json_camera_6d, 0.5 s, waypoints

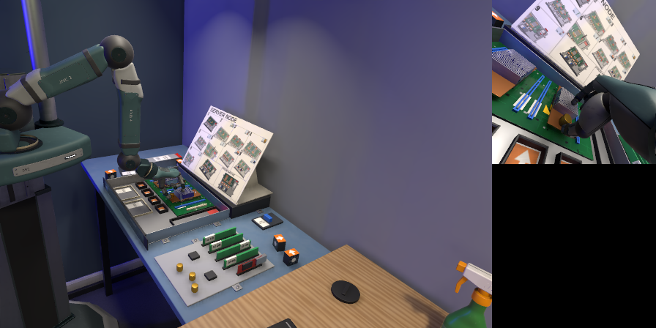R -275 110 1310, 19 83 52, 87 -38 30, 28, tips 9 16 124, 15 74 125, 6 43 74. Base. Camera 1548, 9 -91 -40
{"arm": {"position": [-0.275, 0.110, 1.310], "rotation": [-0.452, -0.395, 0.800, 0.872, -0.384, 0.303], "gripper": 0.028, "thumb": [0.009, 0.016, 0.124], "index": [0.015, 0.074, 0.125], "middle": [0.006, 0.043, 0.074]}, "base": [0.000, 0.000, 0.000]}

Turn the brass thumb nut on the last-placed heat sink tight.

{"arm": {"position": [-0.250, 0.092, 1.313], "rotation": [-0.446, -0.396, 0.802, 0.875, -0.383, 0.297], "gripper": 0.020, "thumb": [0.019, 0.025, 0.124], "index": [0.015, 0.074, 0.125], "middle": [0.006, 0.043, 0.074]}, "base": [0.000, 0.000, 0.001]}
